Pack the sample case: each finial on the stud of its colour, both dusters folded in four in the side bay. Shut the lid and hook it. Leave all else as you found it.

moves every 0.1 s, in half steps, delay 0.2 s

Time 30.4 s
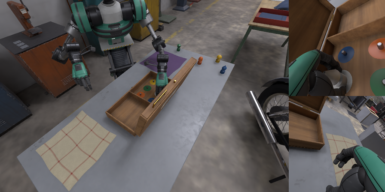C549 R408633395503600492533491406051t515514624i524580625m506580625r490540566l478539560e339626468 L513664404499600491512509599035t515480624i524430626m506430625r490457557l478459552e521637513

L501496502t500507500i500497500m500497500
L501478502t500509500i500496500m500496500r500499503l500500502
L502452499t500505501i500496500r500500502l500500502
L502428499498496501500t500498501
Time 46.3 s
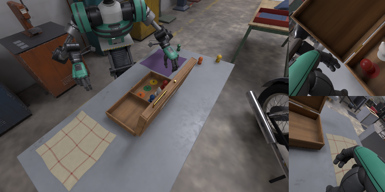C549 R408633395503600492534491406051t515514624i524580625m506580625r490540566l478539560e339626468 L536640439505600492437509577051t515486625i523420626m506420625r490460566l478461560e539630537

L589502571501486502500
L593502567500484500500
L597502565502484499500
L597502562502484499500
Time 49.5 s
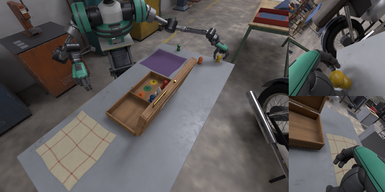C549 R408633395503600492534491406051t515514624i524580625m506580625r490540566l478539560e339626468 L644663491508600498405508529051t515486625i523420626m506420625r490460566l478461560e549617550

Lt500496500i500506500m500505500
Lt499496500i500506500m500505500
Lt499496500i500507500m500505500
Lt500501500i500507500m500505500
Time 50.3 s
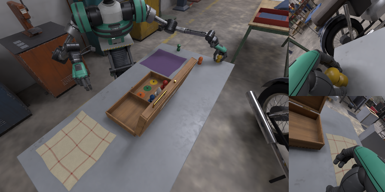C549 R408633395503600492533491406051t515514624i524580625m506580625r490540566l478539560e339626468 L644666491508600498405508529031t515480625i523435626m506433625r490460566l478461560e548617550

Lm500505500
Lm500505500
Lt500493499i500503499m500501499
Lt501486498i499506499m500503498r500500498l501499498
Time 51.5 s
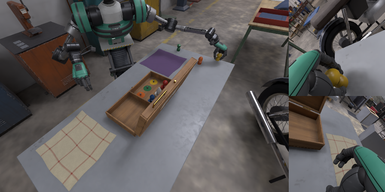C549 R408633395503600492534491406051t515514624i524580625m506580625r490540566l478539560e339626468 L641660490509600497406509534024t515479624i524441626m507439625r490460560l479460555e549616553

L402468459501518502500i499509497l500500498
L397474457500518500500l500499498
L397478457498518501500
L396480458500518503500t502482496m500508496r499499499l500499499
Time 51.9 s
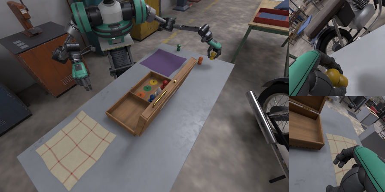C549 R408633395503600492533491406051t515514624i524580625m506580625r490540566l478539560e339626468 L623653482508600496411509545024t515479624i524441625m506439625r490459557l479459552e546618561

L396482458501518502500
L397484457500518500500
L396488455500518503500r500498499e495506504
L395488457500518503500
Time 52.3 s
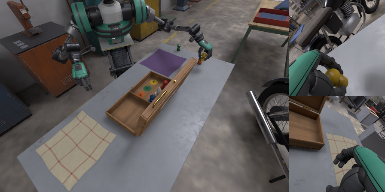C549 R408633395503600492533491406051t515514624i524580625m506580625r490540566l478539560e339626468 L602649473508600496418509556024t515479625i524441625m506439625r490459556l478458551e542621564

L396488458501518502500
L398488457500518500500
L398488457498518501500
L396492458498518501500
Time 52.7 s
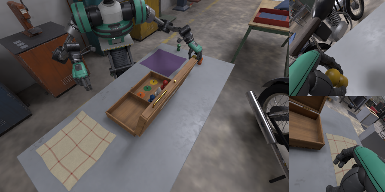C549 R408633395503600492534491406051t515514624i524580625m506580625r490540566l478539560e339626468 L580647464507600495425509566024t515479625i524441625m506439625r490457556l478458551e541623564

L396492458501518502500
L398494457501518502500
L398494457498518501500
L396496458498516501500e498514454
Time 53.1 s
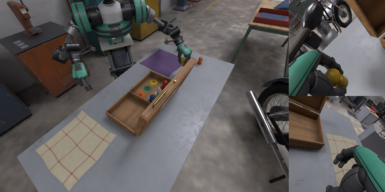C549 R408632395503600492533491406051t515514624i524580625m506580625r490540566l478539560e339626468 L559645455506600494435509575024t515479625i524441625m506439625r490457556l478458551e542624560

L396498458500516500500
L398498457500518500500
L398500457500518503500
L396504458500518503500
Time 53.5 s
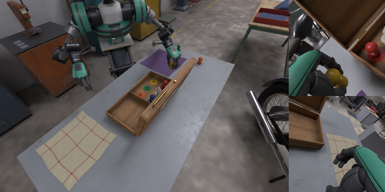C549 R408633395503600492533491406051t515514624i524580625m506580625r490540566l478539560e339626468 L537645446506600493444509582024t515479625i524441625m506439625r490457556l478458551e541627550

L400508460500518500500
L407512463500518500500
L422518469498518501500
L447532480498516501500
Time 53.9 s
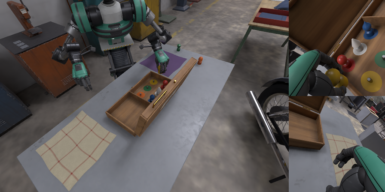C549 R408633395503600492533491406051t515514624i524580625m506580625r490540566l478539560e339626468 L516646438505600492455509589024t515479625i524441625m506439625r490457556l478458551e536633537

L472542489500512500500t502482496i498510496m499507497
L489546496
L496538501
L500520503
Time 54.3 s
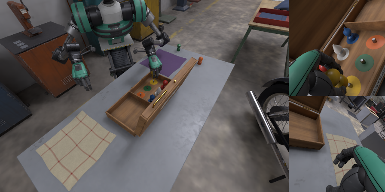C549 R408633395503600492533491406051t515514624i524580625m506580625r490540566l478539560e339626468 L506654433504600492464509593023t515479625i524441625m506439625r490457556l478458551e531636532

hold
hold
hold
L502500499
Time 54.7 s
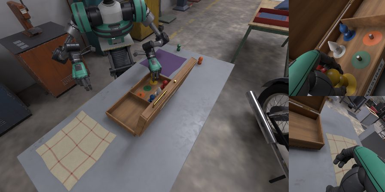C549 R408633395503600492533491406051t515514624i524580625m506580625r490540566l478539560e339626468 L506658433503600492464509593023t515479625i524441625m506439625r490457556l478458551e531637534

L500506497
L500508497
L503508498
L504506499
L503506500
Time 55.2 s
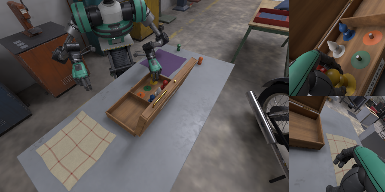C549 R408633395503600492533491406051t515514624i524580625m506580625r490540566l478539560e339626468 L506659433503600492464509593023t515479625i524441625m506439625r490457556l478458551e530638535

L502510499
L502512499
L502510499
L502510499
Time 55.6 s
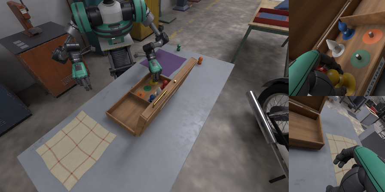C549 R408632395503600492533491406051t515514624i524580625m506580625r490540566l478539560e339626468 L507661433503600492464509593024t515479625i524442625m506439625r490457556l478458551e530638535

L502510499
L502508499
L503506500500502500500
Lm500505499
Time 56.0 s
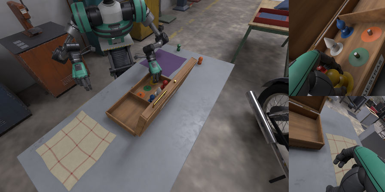C549 R408632395503600492533491406051t515514624i524580625m506580625r490540566l478539560e339626468 L506663433503600492464509593024t516479625i524442625m506440625r490457556l478458551e530638536

L502498499500500500500
hold
hold
hold
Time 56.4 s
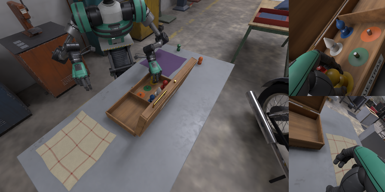C549 R408633395503600492533491406051t515514624i524580625m506580625r490540566l478539560e339626468 L506663433503600492465509593024t516479625i524442625m506440625r490457556l478458551e530638536

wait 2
L502502499t500488498i498506498m500503498
Lt500498500i500501500m500501500
Lt500501500i500499500m500499500
Lt500501500i500498500m500498500
Lt500501500i500498500m500497500
L501500502t500501500i500497500m500497500
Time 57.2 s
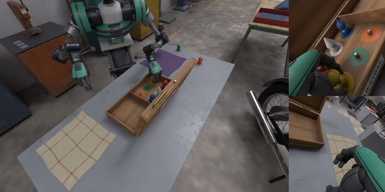C549 R408632395503600492533491406051t515514624i524580625m506580625r490540566l478539560e339626468 L507663433503600492465509593027t516482625i524441625m506439625r490457556l478458551e530638536

Lt500505499i500489500m500490500r500502502l500501502
Lt500507499i500486500m500487500r500501504l500501503
Lt500504499r500503505l501502506
Lt500499500r500501506l500501504
